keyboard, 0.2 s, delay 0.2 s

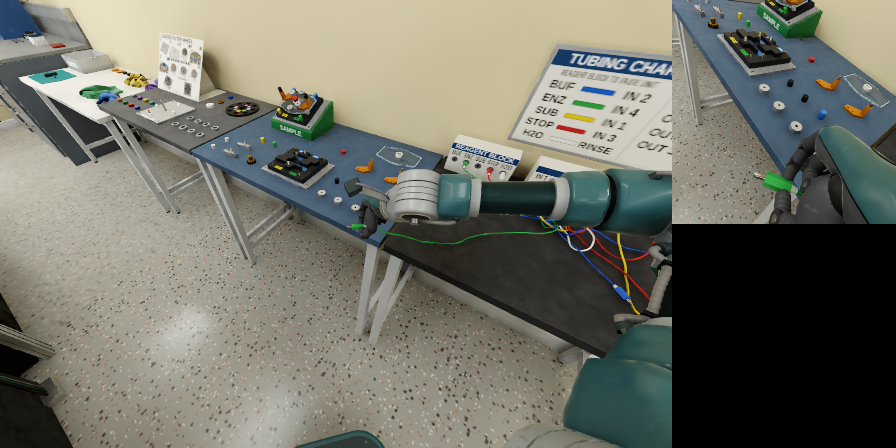R 58 445 405, -30 95 -4, 0 5 100, 1, tips 17 35 106, 19 57 107, 6 45 63, -10 43 55, -22 42 51. Base. Head -12 46. Camera 535, 0 72 69, 100 0 0

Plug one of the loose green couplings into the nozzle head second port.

> a4 f1 q2 x1
